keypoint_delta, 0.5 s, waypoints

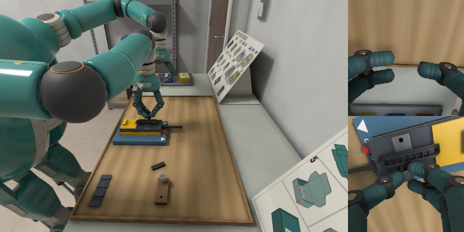R -91 340 558, 0 100 0, -98 0 22, 3, tips 0 -10 144, 12 10 146, -12 9 146. L -63 315 777, 0 100 0, -100 0 3, 25, tips 0 21 129, 12 -20 131, -12 -20 130. Base. Camera 430, -1 54 84, 100 2 0

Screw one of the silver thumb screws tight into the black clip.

R497502498483500487519500513t500502499i500499499m500499499 L500499500496501500505501500t500500500i500500500m500500500 B500500500
